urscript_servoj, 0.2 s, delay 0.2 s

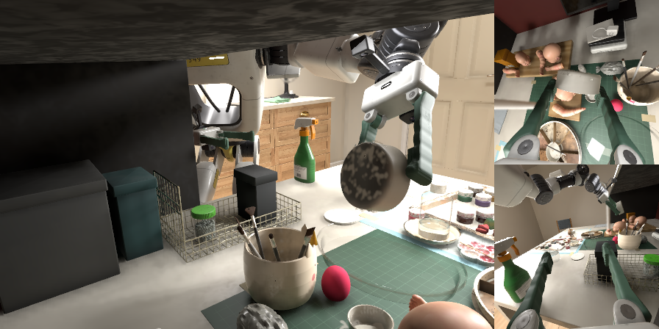R joints 69 16 -114 128 53 -26 -170, 326 163 183, 47 88 0, 88 -47 0, 106. L joints 106 48 -50 61 -63 -13 31, 844 483 236, 67 -21 -72, -66 -61 -44, 82. Torso joints 367. Camera 1275 394 377, -94 -21 -27, -20 98 -5
servoj([1.2069, 0.2823, -1.9894, 2.2264, 0.9306, -0.4548, -2.9692]) # right
rq_move(36) # right
servoj([1.8473, 0.8429, -0.8719, 1.0604, -1.1048, -0.2255, 0.5457]) # left
rq_move(86) # left
set_torso([0.367])

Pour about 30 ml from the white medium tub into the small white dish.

servoj([1.2046, 0.2838, -1.9905, 2.2306, 0.9328, -0.4526, -2.9753]) # right
servoj([1.8151, 0.8371, -0.8489, 1.0577, -1.1005, -0.2348, 0.5300]) # left
rq_move(112) # left
